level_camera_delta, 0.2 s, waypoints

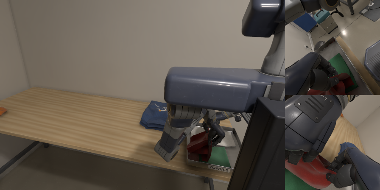R 422 600 878, -17 99 4, -96 -17 22, 1, tips 16 35 124, 22 51 126, 4 51 125, -12 47 122, -28 49 110. L 402 602 755, -18 98 4, -96 -18 22, 0, tips 15 -37 125, 21 -52 126, 4 -50 127, -12 -47 121, -27 -49 109. Base. Camera 734, 1 40 92, 100 -4 0

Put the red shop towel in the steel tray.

R521514495500500501499t500512496i499492498m500496498 L521514495501500500500t501485495i499508497m500506497 B500499500
